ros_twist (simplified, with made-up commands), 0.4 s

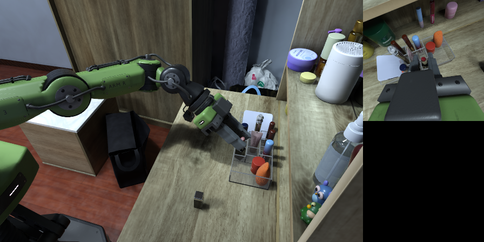R 608 353 66, 80 -17 -57, -21 -98 0, 24. Camera 602 -91 516, -24 70 -67, 96 29 -3

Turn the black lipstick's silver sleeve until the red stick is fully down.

twist: {linear: {x: 0.002, y: -0.006, z: -0.003}, angular: {x: -0.01, y: 0.00, z: 0.30}}
gripper: {position: 0.024}
